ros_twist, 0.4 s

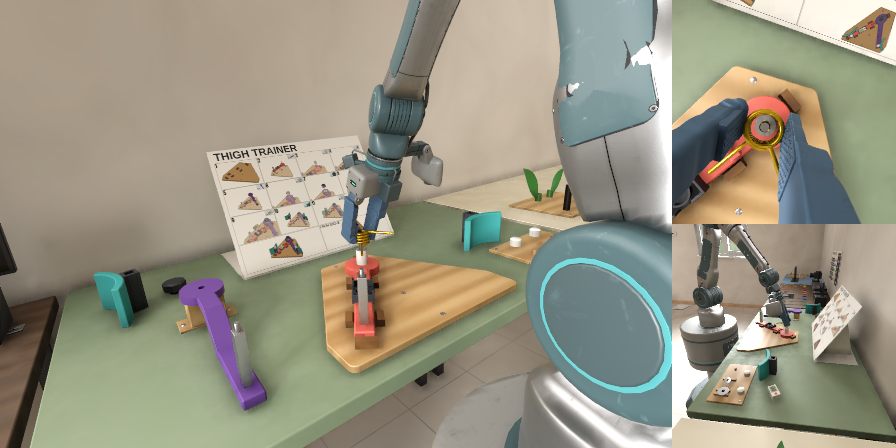R 524 31 93, 36 10 -93, 29 -96 0, 34. Base. Camera -110 261 321, 93 -24 -29, -27 -96 -7

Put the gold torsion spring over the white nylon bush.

twist: {linear: {x: 0.002, y: 0.005, z: -0.016}, angular: {x: 0.02, y: 0.02, z: 0.02}}
gripper: {position: 0.024}
cmd_vel: {linear: {x: 0.000, y: 0.000}, angular: {z: 0.000}}
